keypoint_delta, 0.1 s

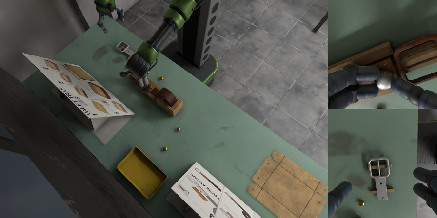R -291 753 764, 2 100 1, 67 -2 74, 80, tips 0 -49 146, 12 48 147, -12 48 147. L -153 869 507, 2 100 -2, -33 3 94, 12, tips 0 18 129, 12 -12 131, -12 -11 131. Base. Camera 903, -6 92 38, 100 6 0

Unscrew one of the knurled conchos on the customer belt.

R500500500496500496502500503t500500500i500500500m500500500 L500501500494499482507500522t500496498i500504498m500504498 B500500500
